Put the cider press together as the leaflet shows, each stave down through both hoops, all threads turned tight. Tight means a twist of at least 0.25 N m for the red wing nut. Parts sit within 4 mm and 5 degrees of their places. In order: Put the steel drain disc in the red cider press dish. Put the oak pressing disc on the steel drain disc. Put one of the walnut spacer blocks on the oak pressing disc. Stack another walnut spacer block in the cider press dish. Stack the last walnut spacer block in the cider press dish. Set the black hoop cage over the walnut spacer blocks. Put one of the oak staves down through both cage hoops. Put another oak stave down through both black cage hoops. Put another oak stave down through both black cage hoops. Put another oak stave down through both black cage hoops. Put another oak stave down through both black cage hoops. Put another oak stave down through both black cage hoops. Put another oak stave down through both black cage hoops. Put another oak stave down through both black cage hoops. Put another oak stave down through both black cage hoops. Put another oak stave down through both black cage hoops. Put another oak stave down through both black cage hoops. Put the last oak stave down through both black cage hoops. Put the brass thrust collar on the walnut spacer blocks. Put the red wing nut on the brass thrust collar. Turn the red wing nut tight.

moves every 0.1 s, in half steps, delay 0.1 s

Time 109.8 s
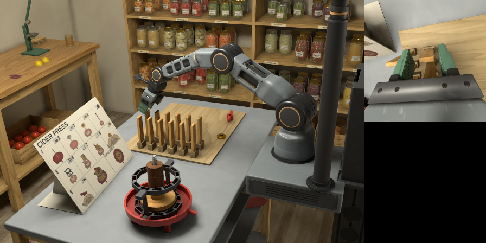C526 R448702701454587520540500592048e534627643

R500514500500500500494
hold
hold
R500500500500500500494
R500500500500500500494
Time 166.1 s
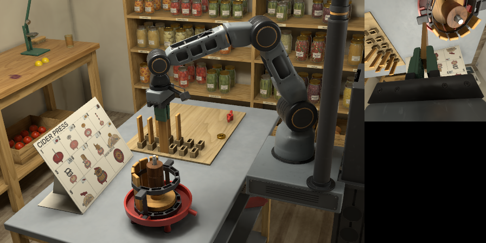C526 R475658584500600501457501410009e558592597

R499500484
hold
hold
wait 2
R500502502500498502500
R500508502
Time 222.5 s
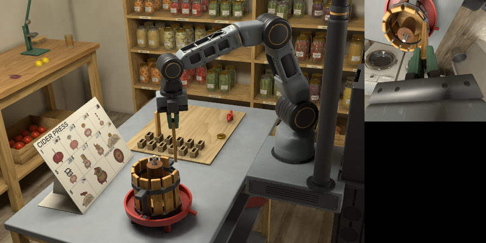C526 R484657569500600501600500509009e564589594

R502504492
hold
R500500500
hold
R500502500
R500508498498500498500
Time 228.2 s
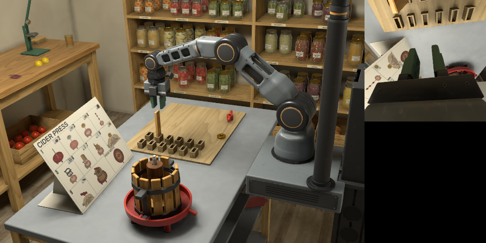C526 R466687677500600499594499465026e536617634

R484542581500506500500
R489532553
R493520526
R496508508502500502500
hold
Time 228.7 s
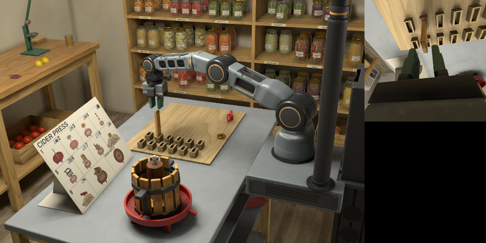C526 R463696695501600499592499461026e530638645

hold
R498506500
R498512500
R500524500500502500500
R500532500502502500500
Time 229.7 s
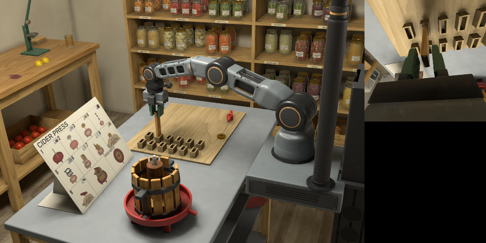C526 R462706695500600500592500460026e530640645

hold
R500500500
R500500500500500500494
hold
R500500500500500500495
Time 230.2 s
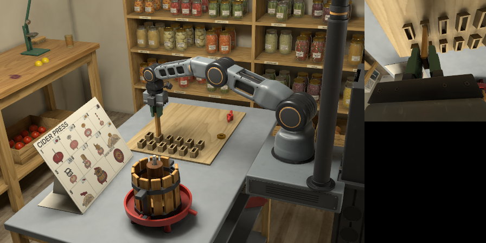C526 R462707695500600500592500460015e529640645

hold
R500500500500500500497
hold
R500498500500500500497
R500492500
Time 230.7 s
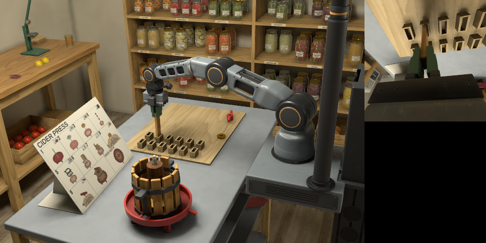C526 R462707695500600500592500460010e529640645

R500480500
R502460498
R504442494
R505424478500496500500
R508412460500492500500
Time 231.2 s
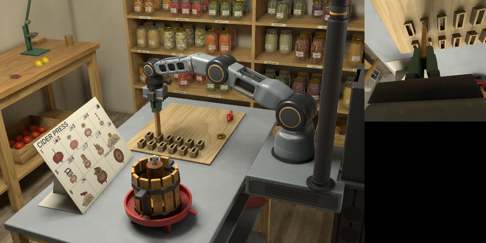C526 R463699695500600500592500460009e530636645

R513408433500486500500
R520412415500480500500
R521418401500474500500
R523426393500470498500
R523436389500468498500
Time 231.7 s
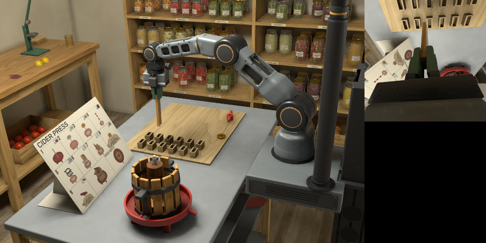C526 R466677677500600501596501474009e538613633

R523440387500466498500
R524444381500464500500
R522452379500464500500
R522460379498464498500
R522464375498462498500
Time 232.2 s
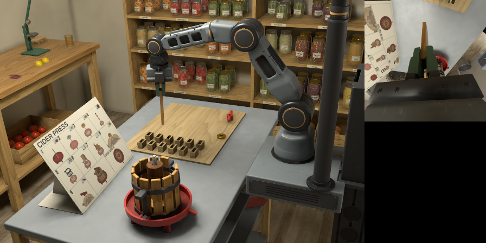C526 R472662647499600502600501504009e550597616

R522470373498462498500
R520474371500462500500
R520482369500464500500
R518490371498466500500
R518500369498470498500
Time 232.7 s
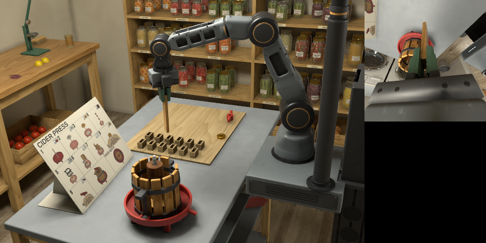C526 R477654614499600502593500536009e561590604

R516506371498472498500
R514514375498476498500
R513520389498482500500
R510520415498490500500
R505516444
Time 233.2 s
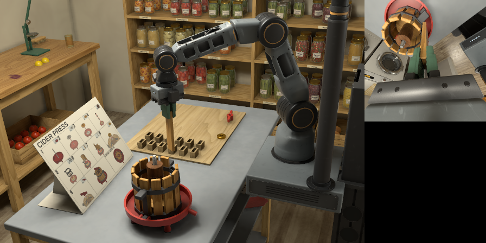C526 R481656583500600501583500556009e563589597

R503510472
hold
hold
hold
R500502500500498500500
R500508500
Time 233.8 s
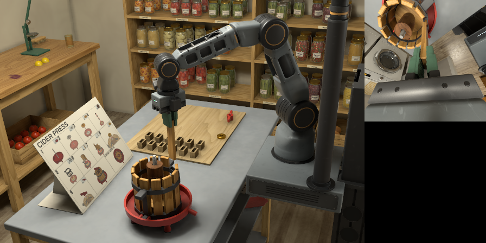C526 R482658575500600500582500558009e563590594

R500522500
R500538500
R502550500
R502556500
R500558500
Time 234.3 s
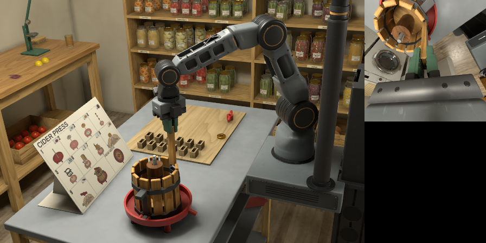C526 R482665575500600500581500558009e561590594

R498562500
R498568500
R500572500
R500574500
R500568500
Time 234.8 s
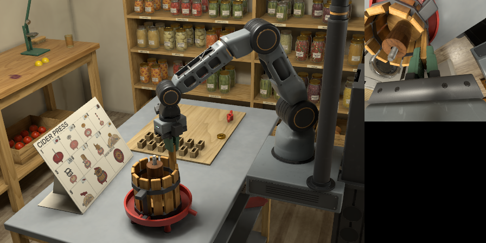C526 R482683575500600500581500558009e555593593

R500556502
R500546500
R500530500
R500518500
hold
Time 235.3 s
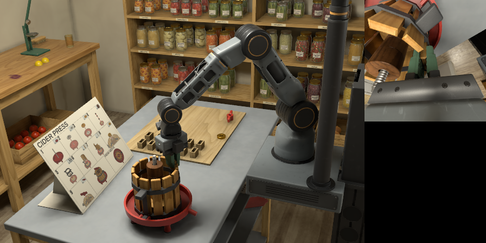C526 R482697575500600500581500558009e549597591

R500502500
hold
hold
R500502500500500500509
hold
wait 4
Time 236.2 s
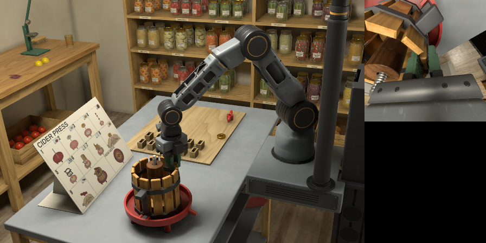C526 R482698575500600500581500558018e549597591

R500494500
R500482500
R502462508
R507438520
R518426545500502500500
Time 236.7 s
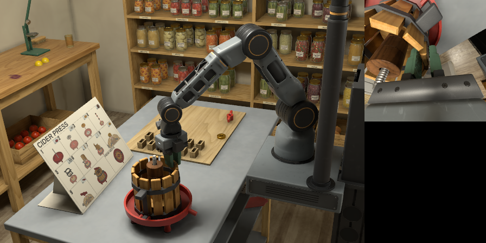C526 R482694575500600500581500558018e551596592

R530430575500506500500
R541448602500510500540
R546468618502514500540
R550488626502516500540
R552502630502518500540
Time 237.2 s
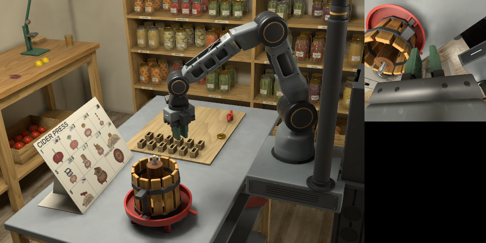C526 R490679595499600500585501553018e565589600

R550512630502518500540
R550520628502520500533
R550528630502522500500
R550534626504522500500
R550542626502522498500
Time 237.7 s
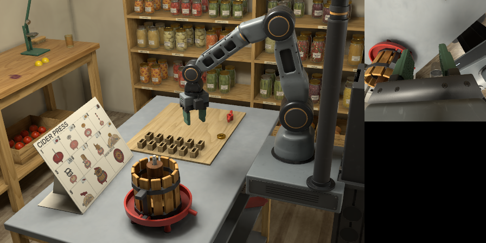C526 R503682629499600500593501538054e573587607

R548546624502522498500
R548552622502522498500
R548556620502520500500
R546560620500520500500
R546566618500520500500
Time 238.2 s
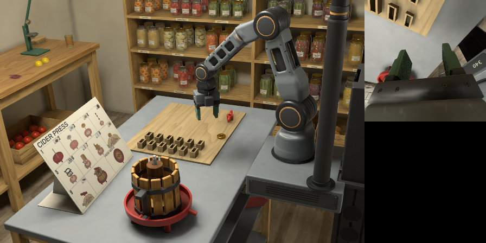C526 R516694660500600501598500519060e568590619

R544572614500518500500
R543578608502516500500
R539584600502514498500
R536590590500512498500
R527584569500508500500
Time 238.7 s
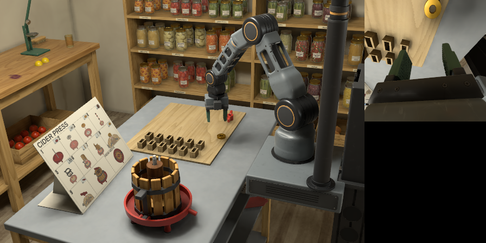C526 R528712688500600500600500504060e562601640

R516564541
R509540520502502500500
R502518508
hold
hold
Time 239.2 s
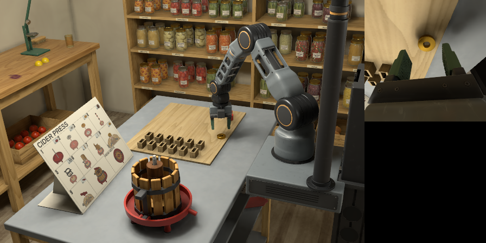C526 R532726698500600499600500500060e560611651

hold
R500506498
R502512496
R504526494
R504536494502502500500
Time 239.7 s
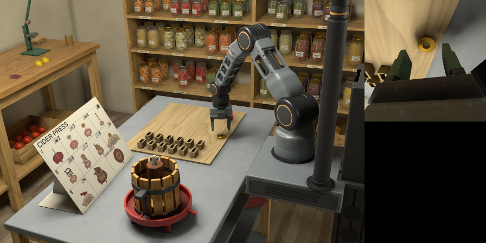C526 R532728698500600500600500500060e560611652

R502544496
R500540498
R500530500
R500516500500500500494
R500506500
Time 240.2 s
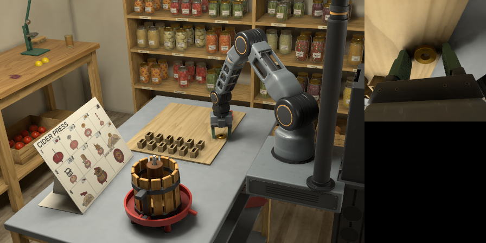C526 R533737697500600500600500499060e557616655

hold
R500500500500500500494
hold
R500500500500500500494
hold
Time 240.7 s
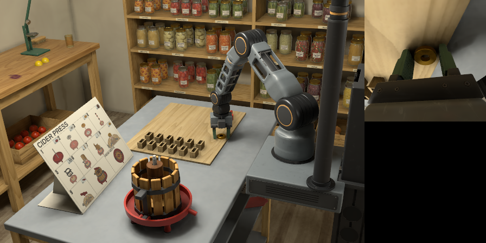C526 R533738697500600500600500499046e557617656

R500500500500500502494
hold
R500500500500500500494
hold
hold
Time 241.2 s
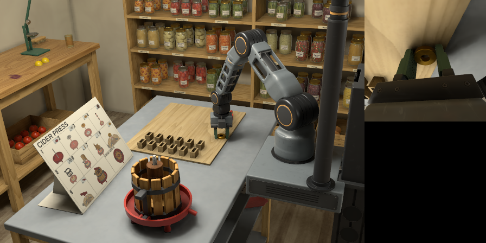C526 R533738697500600500600500499039e557617656

hold
R500492500
R500478498
R497454488
R493432472
R488416449
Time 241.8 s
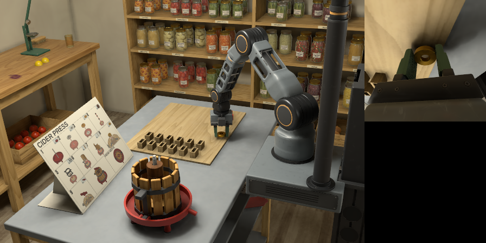C526 R533733696500600501600500499038e558614653

R484414427
R481418407
R477424395
R477432389
R476436385
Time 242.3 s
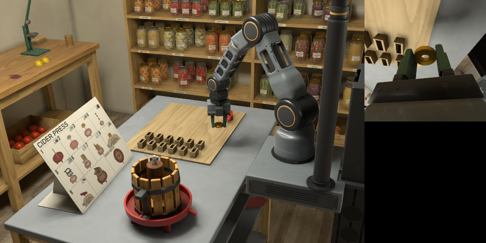C526 R528712677500600501600500499038e563597634

R476442385
R474444383500500500500
R472448381
R470448379
R470452381
